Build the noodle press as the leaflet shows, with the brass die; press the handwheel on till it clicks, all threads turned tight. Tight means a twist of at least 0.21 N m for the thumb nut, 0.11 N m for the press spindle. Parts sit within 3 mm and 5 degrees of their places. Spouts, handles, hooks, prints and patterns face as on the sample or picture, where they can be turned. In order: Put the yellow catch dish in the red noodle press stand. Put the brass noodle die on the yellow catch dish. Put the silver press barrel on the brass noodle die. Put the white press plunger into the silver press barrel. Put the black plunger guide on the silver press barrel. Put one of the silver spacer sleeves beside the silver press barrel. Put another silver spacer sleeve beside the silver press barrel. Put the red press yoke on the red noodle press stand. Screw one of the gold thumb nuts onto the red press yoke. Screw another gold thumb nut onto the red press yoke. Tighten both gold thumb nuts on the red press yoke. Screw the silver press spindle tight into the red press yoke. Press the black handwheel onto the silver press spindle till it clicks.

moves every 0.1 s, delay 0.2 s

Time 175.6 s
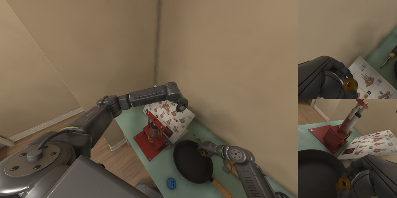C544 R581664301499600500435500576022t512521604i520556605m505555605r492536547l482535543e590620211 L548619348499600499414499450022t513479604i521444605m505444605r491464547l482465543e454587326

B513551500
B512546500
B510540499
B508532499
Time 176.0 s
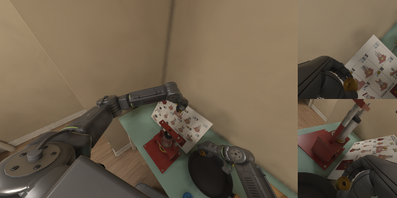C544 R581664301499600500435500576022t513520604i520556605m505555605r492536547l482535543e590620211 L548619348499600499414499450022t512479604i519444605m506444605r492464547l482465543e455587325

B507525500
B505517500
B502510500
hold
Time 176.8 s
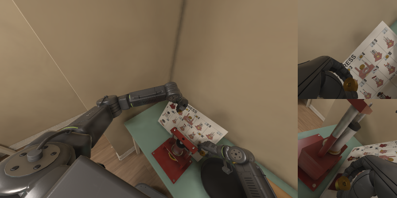C544 R581664301499600500435500576022t513520604i520556605m505555605r492536547l482535543e590620211 L548619348499600499414499450023t512479604i519444605m506444605r492464547l482465543e455587326

hold
hold
hold
hold
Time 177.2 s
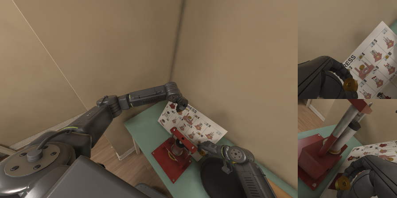C544 R581664301499600500435500576022t513520604i520556605m505555605r492536547l482535543e590620212 L548619348499600499414499450023t512479604i519444605m506444605r492464547l482465543e454587326

L497496493
L494493487
Rt501517496m500494498 L489487474500499500500e488489505
L485483462500497500500e483477509
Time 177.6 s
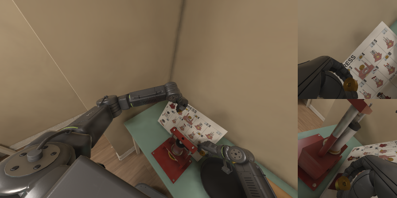C544 R581664301499600500435500576022t513520604i520556605m505555605r492536547l482535543e590620212 L548619348499600499414499450023t512479604i519444605m506444605r492464547l482465543e454587326

L479485452500493500500e480469511
L476492447500488500500e482470510
L475502452500483499500e488474508
L478510460499480499500e496480506
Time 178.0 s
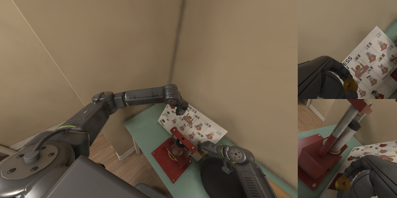C544 R581664301499600500435500576022t512520605i520556605m506555605r492536547l482535543e590620212 L544615338499600500415499447023t512479604i519444605m506444605r492464547l482465543e449582328

L483514473499482500500e501488504
L489514483499486500500e505493502
L494510491500491500500
hold
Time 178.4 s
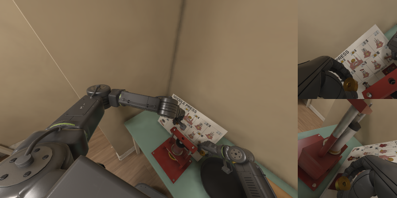C544 R581664301499600500435500576022t512520605i520556605m506555605r492536547l482535543e590620212 L537617325500600500427500431023t512479604i519444605m506444605r492464547l482465543e447575331

hold
hold
hold
hold
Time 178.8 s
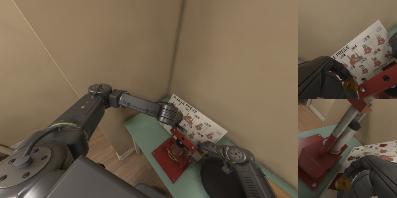C544 R581664301499600500435500576022t512520605i520556605m506555605r492536547l482535543e590620212 L536619323500600500433500426023t512479604i519444605m506444605r492464547l482465543e447574331

L501504499
L502510499e504498501
L503516498499501500500e505494502
L502518498e506492502
L501516498e505492502
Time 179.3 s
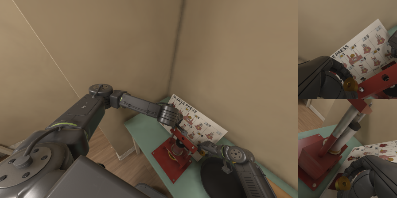C544 R581664301499600500435500576022t512520605i520556605m506555605r492536547l482535543e590620212 L536621323500600499433500426023t512479604i519444605m506444605r492464547l482465543e448574331

L500515498500500500500e505496501
L499512499e505495501
L499509499e505495501
L499505499
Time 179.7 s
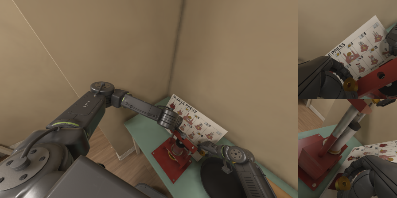C544 R581664301499600500435500576022t512520605i520556605m506555605r492536547l482535543e590620212 L537627322500600499432499426023t512479604i519444605m506444605r492464547l482465543e450572331

Lt502481495i500510497m499508497
hold
hold
hold
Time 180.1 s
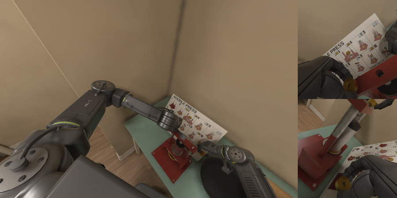C544 R581664301499600500435500576022t512520605i520556605m506555605r492536547l482535543e590620212 L537629322500600499432499426022t512479604i520444605m505444605r492464547l482465543e450571331

R498493499e507496501
R496485499e515490500
R492471500500499500500e524483501
R488457502500498500500e530477505 Lt504481495i498510497
R484446506500497500500e535471513
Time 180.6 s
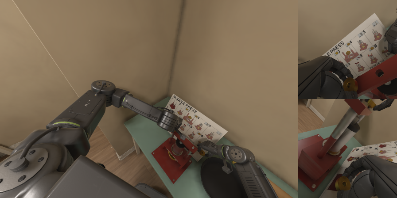C544 R580662301499600500435500576022t512520605i520556605m506555605r492536547l482535543e592618211 L537629322500600499433499426022t512479605i521445605m505444605r492464547l482465543e450571331

R482440511500496500500e537465523
R482438519500495501500e535462534
R481439524500493501500e530461543
R479443524500489501500t503517495e523462546
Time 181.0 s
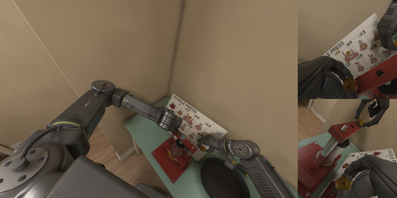C544 R576647303500600500433500574022t512520605i520556605m506555605r492536547l482535543e602610215 L537629322500600499433499426022t512479605i520445605m505444605r492464547l482465543e450571331

R476449519500484500500e517464545
R476459509500480500500e512468536
R478468499500478500500e510472527
R481477491500477500500e508476519
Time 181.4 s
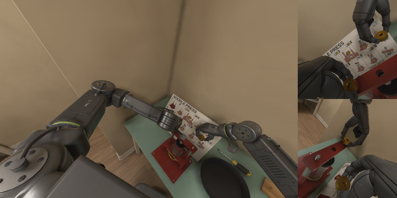C544 R569629311500600500425500566022t513521605i520556605m506555605r492536547l482535543e611598228 L537629322500600499432499426022t512479605i520445605m505444605r492464547l482465543e450571331

R483483486500476500500e507479514
R486488484500476500500e506481512
R487491484500476500500e505482511
R489493484500476500500e504483511
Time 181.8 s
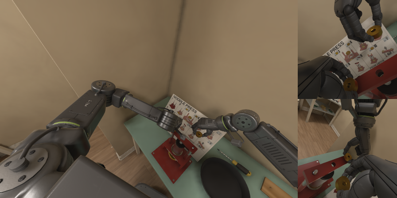C544 R563620310500600500411500545022t513521605i520556605m506555605r492536547l482535543e614589235 L537629322500600499432499426022t512479605i520445605m505444605r492464547l482465543e450571331

R490494485500476501500e503483512
R491495486500476501500e502483513
R492496486499476500500e501484514
R493497487500476500500e500484515
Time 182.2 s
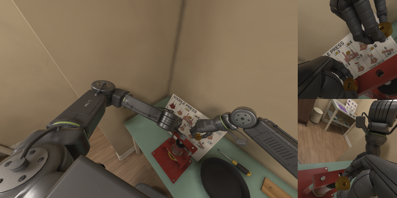C544 R559618305501600500402501520022t513521605i520556605m506555605r492536547l482535543e616584238 L537629322500600499432499426022t512479605i520445605m505444605r492464547l482465543e450571331

R493498488500476500500e499485515
R494499490500476500500e497486517
R495500491500476500500e496485518
R496501492500476500500e496482519
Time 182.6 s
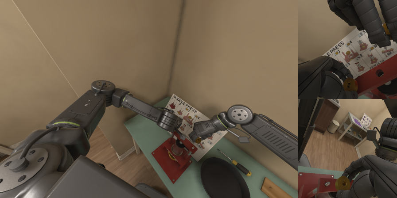C544 R557617301500600500400500493022t513521605i520556605m506555605r492536547l482535543e616578242 L537629322500600499432499426022t512479605i520445605m505444605r492464547l482465543e450571331

R496502493500476500500e496478520
R497504495500480500500e496480518
R499506496500486499500e496485514
R500504497500492499500t501517496m499494498
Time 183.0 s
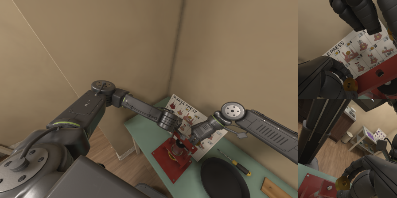C544 R555617299500600500406500466022t513521605i520556605m506555605r492536547l482535543e615573247 L537629322500600499432499426022t512479605i520445605m505444605r492464547l482465543e450571331

R500502498
hold
hold
hold
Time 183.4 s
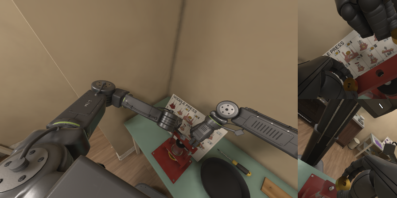C544 R555619298501600500411501454022t512521605i520556605m505555605r492536547l482535543e615569250 L537629322500600499432499426022t512479605i520445605m505444605r492464547l482465543e450571331

hold
hold
R500500498 Lt505481494
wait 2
R500499498
hold
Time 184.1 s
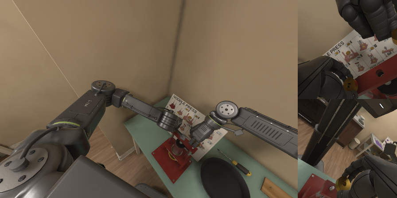C544 R555619298501600500411501454022t512521605i520556605m505555605r492536547l482535543e615569250 L537629322500600499432499426022t513479605i520444605m505444605r492464547l482465543e450571331

hold
R499504497500499500500
R499509497499499501500e499499502
R499515496e499497503
R500517497e499494504
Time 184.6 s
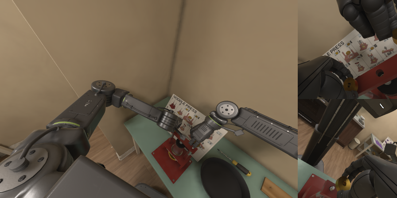C544 R555619298501600500411501454022t512521605i520556605m505555605r492536547l482535543e615569250 L537629322500600499432499426022t513479605i520444605m505444605r492464547l482465543e450571331

R500516497e499494504
R500514498e498495505
R500511498e498498504
R500509498e498497504
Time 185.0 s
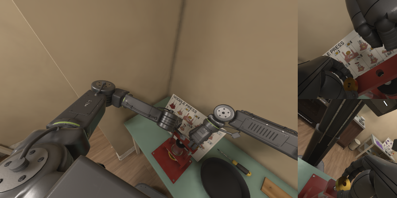C544 R555625297500600499412500453022t512521605i520556605m505555605r492536547l482535543e614568251 L537629322500600499432499426022t513479605i520444605m505444605r492464547l482465543e450571331

Lt503481494
hold
hold
hold
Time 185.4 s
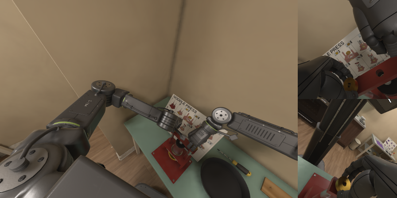C544 R555628297500600499412500453022t512521605i520556605m505555605r492536547l482535543e614567251 L537629322500600499432499426022t513479605i520444605m505444605r492464547l482465543e450571331

R499499498500508500500 L500499498500508500500
R500499498500515500500 L500499498500515500500
R500500499500521500500 L500500498500521500500
R500500499500524500500 L500500498500524500500
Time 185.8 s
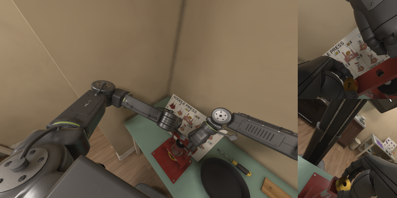C544 R555629297500600499411500455022t511521605i520556605m505555605r492536547l482535543e614567251 L537629322500600499431499427022t513479605i520444605m505444605r492464547l482465543e450571331

R500500499500525500500 L500500498500525500500
R500500499500525500500t505517495 L500500498500525500500t501482495
R500500499500524501500e508496485 L500500498500525500500e494486502
R500500499500524501500 L500500498500524500500
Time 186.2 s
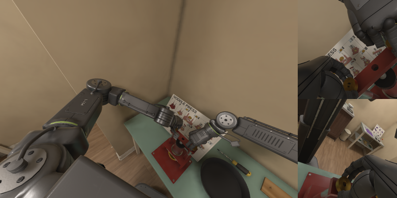C544 R555629297500600499402500478022t510521605i520556605m505555605r492536547l482535543e617567246 L537630322499600499415499447022t514479605i520444605m505444605r492464547l482465543e446569331

R500499498500525501500 L500500498500524500500
R500499498500525500500 L500500498500524499500
R500499498500525500500 L500500498500525499500
R499499498500524500500 L500500498500525500500
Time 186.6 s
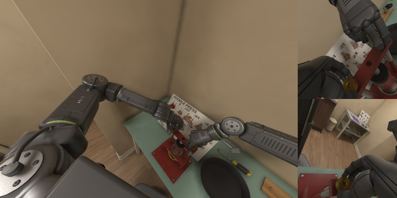C544 R555629298499600499400500506022t512520605i520556605m505555605r492536547l482535543e620565241 L537629322499600499404499472022t513479605i520444605m505444605r492464547l482465543e444564332

R499500498500524500500 L500500498500524500500e509483502
R500500498500524500500 L500500498500524500500
R500500498500525500500 L500499498500524500500
R500500499500525500500 L500500498500524500500
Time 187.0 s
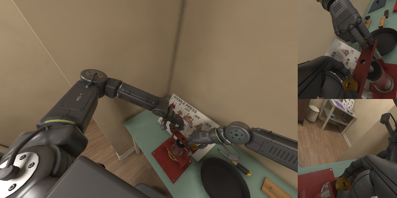C544 R555629298499600499406500533022t512521604i520556605m505555605r492536547l482535543e622564236 L537629322499600499400499500022t513479605i520445605m505444605r492464547l482465543e445559332

R499500499500525500500 L500500498500525500500
R499499498500524500500e502499494 L500500498500525499500
R499499498500524500500 L500500498499525499500
R499499499500524500500 L499500498499525499500e509513500
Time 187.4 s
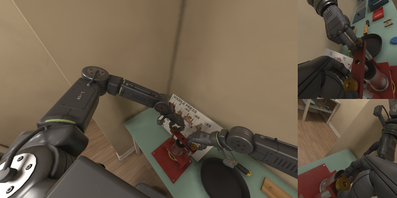C544 R556629298499600498418500558022t512521604i520556605m505555605r492536547l482535543e623563233 L537629322498600499403499526022t513479605i520445605m505444605r492464547l482465543e447557333

R499500499500525500500 L499499497500525500500m500506498
R499500499501525500500 L499499497500525500500
R499499499501525500500 L499499497500525500500
R499499499500525500500 L499500497499525500500
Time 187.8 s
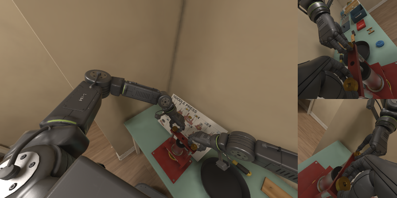C544 R556628298499600498437501577022t511521604i520556605m505555605r492536547l482535543e623564231 L537629322499600499414500552022t513480605i520445605m505445605r492464547l482465543e449560333

R499499499500525500500 L499500498500525500500
R499500499500525500500 L499499498500525500500t500480494
R499499499501525500500 L499500497500525500500
R499499499501525500500 L499500497500525500500
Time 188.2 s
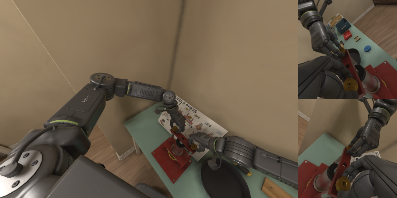C544 R556628298499600499460500592022t511520604i520556605m505555605r492536547l482535543e623568230 L537628322499600499432500573022t513480605i520445605m505445605r492464547l482465543e453564332

R499499499500525500500e494510510 L499500498500525500500e523503498
R499499499500524500500 L499499498500524500500
R499499499500517500500 L499499498500518500500
hold
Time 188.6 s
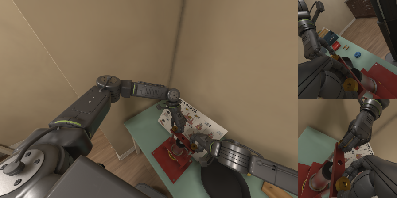C544 R556628298498600500487500599022t511520604i520556605m505555605r492536547l482535543e621573231 L537629322499600499454500589022t513480605i520445605m505445605r492464547l482465543e458566332

hold
hold
hold
hold
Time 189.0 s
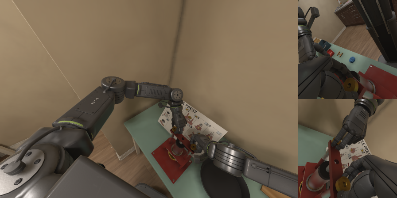C544 R556629297498600500502500600022t511520604i520556605m505555605r492536547l482535543e620575233 L537629322499600499468500595022t513480605i520445605m505445605r492464547l482465543e462567332

R499500499500500499500t503509499i499495499m500497499 L499500498t500490498i499505499m500503499
R499500499500499498500t499500500i500499500m500499500 L499500498500499500500t499500500i500501500m500501500
R499499499500495498500t500499500i500501500m500501500 L499500499500495500500t500501500i500499500m500499500
R499499498500488499500t500499500i500502500m500502500 L498499500500488500500t500501500i500498500m500498500
R499499498500475499500t501498500i500502500m500503500 L498499501501474500500t500501500i500497500m500497500
R499499498500461500500 L498498501501461500500m500497500e469492503
